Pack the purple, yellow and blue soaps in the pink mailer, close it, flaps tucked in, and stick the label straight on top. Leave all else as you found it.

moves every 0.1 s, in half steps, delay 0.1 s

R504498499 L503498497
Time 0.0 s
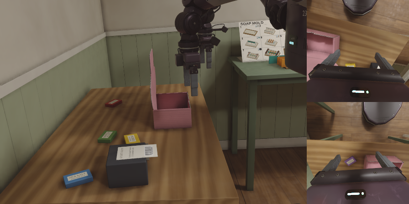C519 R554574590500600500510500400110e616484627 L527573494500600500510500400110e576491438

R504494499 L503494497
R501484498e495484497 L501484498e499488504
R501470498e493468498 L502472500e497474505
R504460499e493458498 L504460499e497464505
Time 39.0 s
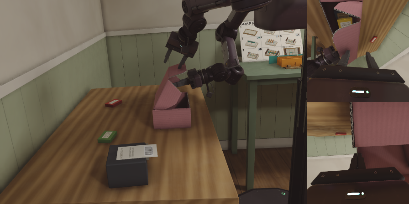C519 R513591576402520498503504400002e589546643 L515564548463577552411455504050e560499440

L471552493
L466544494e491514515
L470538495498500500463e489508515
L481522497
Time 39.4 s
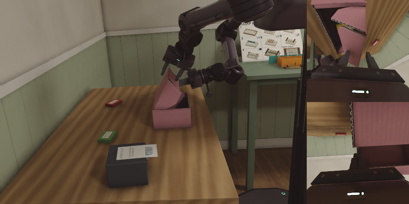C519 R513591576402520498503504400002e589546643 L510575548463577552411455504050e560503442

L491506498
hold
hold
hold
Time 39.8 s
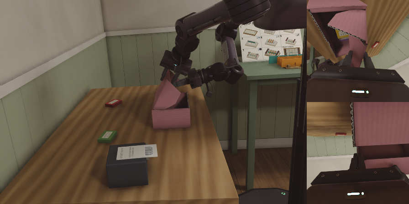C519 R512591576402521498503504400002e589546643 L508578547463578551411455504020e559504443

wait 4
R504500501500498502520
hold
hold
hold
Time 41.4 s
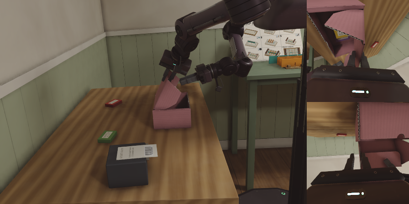C519 R527587580405529488513504401022e603537660 L508578547462577551411454504014e560504443

R501476547503462470500 L521516501502500524500
R494480534505462470500 L525520500503500530500
R488484503508464473500 L529526501504502540500
R480486478511466477500 L533530500503502545500e541562492
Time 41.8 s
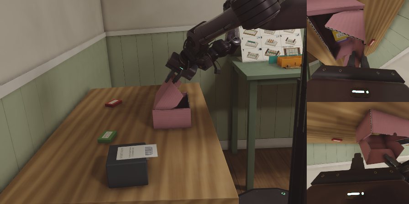C519 R527582589418546467538502408000e605514674 L511580547450569552420440503014e564508440

R475488467512466481500 L530534497503500547500e544578503
R475490465514468482500 L526536496503498547500e536582520
R474488463514468482500e448496490 L521538495501498547500
R474488461514468482500 L517538496501498545500
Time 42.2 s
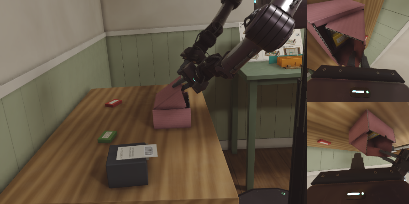C519 R522580582436561453560503420000e601506676 L517587547430547554445416502014e573523440

R475498459512470483500 L513526495501498531500
R479508456510472483500
R487522458508480490500
R497538464505492495500
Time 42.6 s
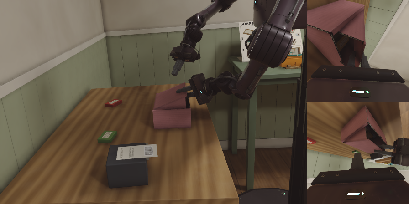C519 R516580572457573447578500438000e585510669 L519593547421530553465406501014e575533446

R501546471
R502544475
R504530483
hold
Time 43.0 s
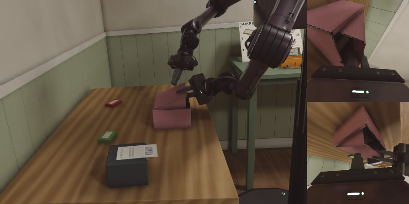C519 R516590566460575447579499439000e581515665 L519593547421530553465406501014e575533446

hold
L502500500500500502500
hold
R500498498
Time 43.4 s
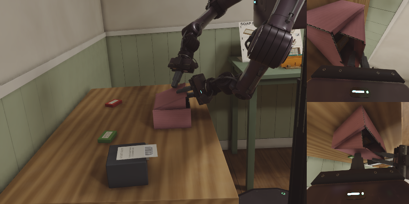C519 R516590565460575447579500439000e581515665 L520593547421530553466406501014e575533446

hold
L502498500
hold
hold
L502498500500500500528
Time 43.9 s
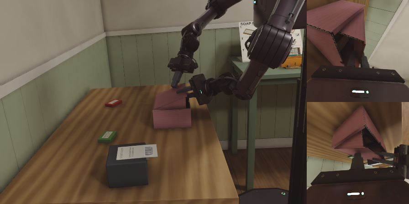C519 R515590565460575447579500439000e581516665 L520593547421530553465406501014e575533446

hold
hold
hold
hold
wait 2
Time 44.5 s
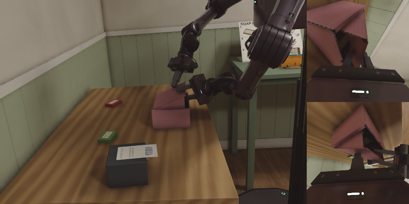C519 R515590565459574447579500439000e581515665 L520593547421530553465406501038e575533446

hold
R502500501500498500500 L508496500
L531488499
L554480495500500500488
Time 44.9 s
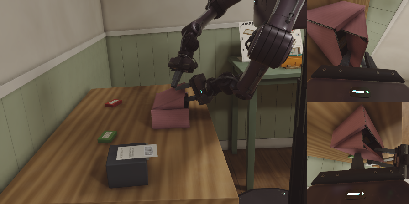C519 R515590565460574447580500440000e581515665 L520593547421530553465406501042e576533446

L565476486
R504504499 L555480466500498502500
R506512499 L518492423499496502500e524464457
R508518500 L483504385499494502500e524438440
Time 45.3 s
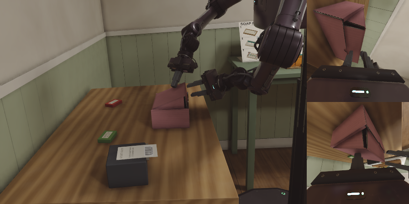C519 R515590565460574446580500440000e581516665 L532588543420530553465406501030e581532441

R508520500 L464508367500494502500e532430438
R508520500 L461510361500492502500e536434446
R506518500 L463510359499492502500e538438455
R506518500 L465510360499492502500e535446467
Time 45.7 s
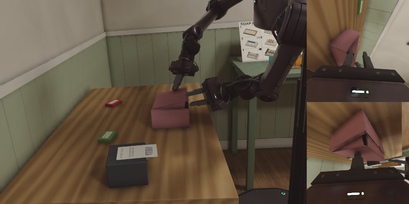C519 R517595565460574446580500440000e581517664 L525590511417529547467406500030e590515426

R506518500 L463508361499492502500
R506518500 L462510363499492502500
R506518500 L461510361499492502500
R506516500 L465510362499492502500
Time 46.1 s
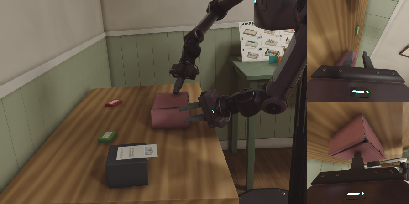C519 R517598565460574447580500440000e581518664 L518592484414528543468405499030e596508422

L466508364499492502500
R506506500 L467508376499494502500
L474506405499494502500
L483502440e489508505
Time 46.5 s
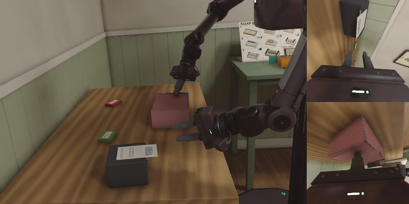C519 R517599565459574447580500439000e582519663 L510595451411527538470405498030e598506421

L494500475
hold
hold
L502498501
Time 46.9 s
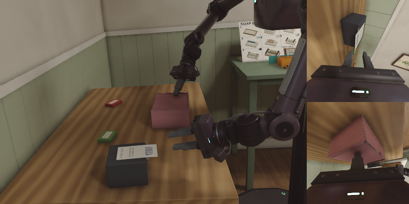C519 R517599565459574447580500439000e582519663 L508595445411527537471404498030e597507422

hold
hold
L500498502
L499498502
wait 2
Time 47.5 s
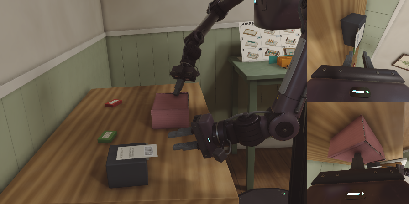C519 R517599565459574447580500439000e582519663 L508595445411527537471404498030e597507422

L484514502499500513500
L466528504498500525500
L456530507498502525500
L454522505499502521500
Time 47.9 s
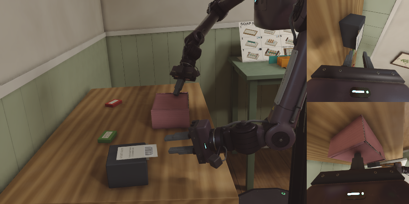C519 R517599565459574447580500439000e582519663 L503599446409517537482402499030e591521429

L458510504501500512500
L466502502501498504470
L479498499
hold
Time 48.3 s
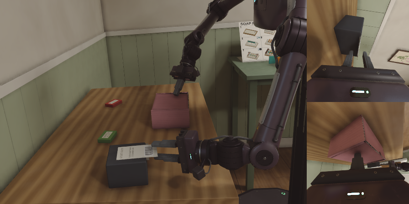C519 R517599565459574447580500439000e582519663 L495602446408510538489401499030e588529435

hold
hold
hold
hold
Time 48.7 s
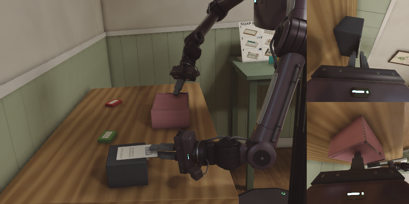C519 R517599565459574447580500439000e582519663 L494601446408509537490401499001e588529435

hold
L502502501500500498500
L504476501
L507446504
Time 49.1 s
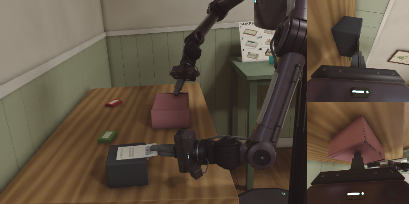C519 R517599565459574446580500439000e582519663 L494601446408509537490401500000e588526433

L514424513e508418451
L518422531500502500500
L524450572500504500500
L532480618500506500500
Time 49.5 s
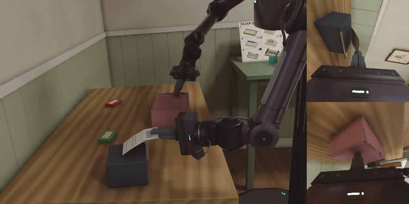C519 R517599565459574447580500439000e582519663 L496585450408509537490401500000e592511424

L535494640500506500500
L538498645500506500500
L538500645500506500500e472530521
L538500645500506500500e464538530
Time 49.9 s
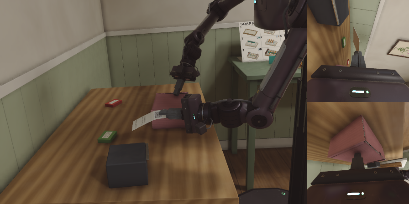C519 R517599565459574446580500439000e582519663 L504585481409510541489401500000e589514426

L538500645500506502500e464544536
L540502645500506500500e466554544
L538500645500506500500e466558552
L538500643500506500500e466562562
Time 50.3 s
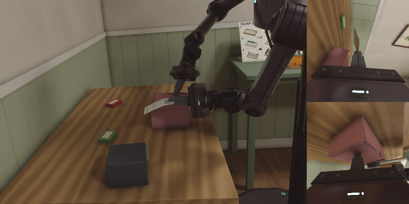C519 R517599565459574446580500439000e582519663 L510585509411510544489401501000e583522433

L537500641500506500500e470564571
L538500635e476562576
L531498606500504500500e484548566
L522498571e491532546
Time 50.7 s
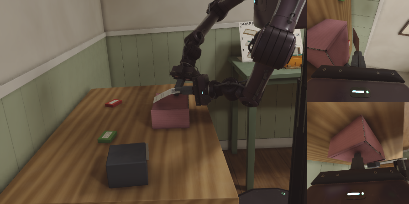C519 R517599565459574446580500440000e582519663 L518585540413510548489401501000e577536448

L511500534
L504500509
hold
hold
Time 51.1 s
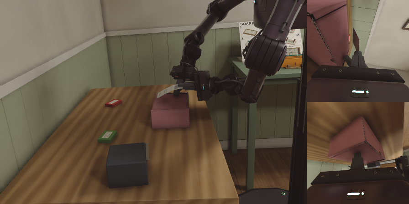C519 R517599565459574446580500440000e582519663 L520585550413510549489401501000e575540454

hold
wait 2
L501500498
hold
hold
